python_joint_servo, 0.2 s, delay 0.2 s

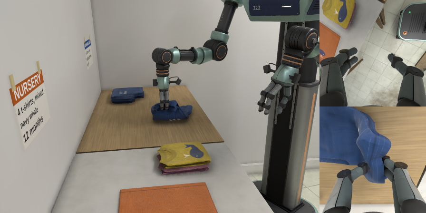R joints 13 5 84 4 -98 -61, 490 -277 92, -1 -2 -100, 50 87 -2, 0, tips 0 -8 142, 12 9 145, -12 10 145. L joints -11 6 128 13 -101 5, 398 220 194, 26 -14 -96, -97 1 -26, 71, tips 0 45 146, 12 -43 146, -12 -44 147. Torso joints 871. Base. Camera 1173 711 518, -52 -78 -33, -82 57 -4
right.servo_j([0.234, 0.092, 1.461, 0.073, -1.703, -1.064])
right.gripper.move(0.000)
right.move_thumb(0.000, -0.008, 0.142)
right.move_index(0.012, 0.009, 0.145)
right.move_middle(-0.012, 0.010, 0.145)
left.servo_j([-0.183, 0.098, 2.231, 0.233, -1.770, 0.083])
left.gripper.move(0.071)
left.move_thumb(0.000, 0.045, 0.146)
left.move_index(0.012, -0.043, 0.146)
left.move_middle(-0.012, -0.044, 0.147)
torso.move(0.871)
base.move(0.000, 0.000, 0.000)

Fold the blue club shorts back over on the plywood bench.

right.servo_j([0.192, 0.170, 1.528, 0.219, -1.696, -1.052])
right.move_thumb(0.000, 0.013, 0.131)
right.move_index(0.012, -0.009, 0.136)
right.move_middle(-0.012, -0.008, 0.137)
left.servo_j([-0.184, 0.097, 2.231, 0.232, -1.771, 0.082])
left.move_index(0.012, -0.044, 0.146)
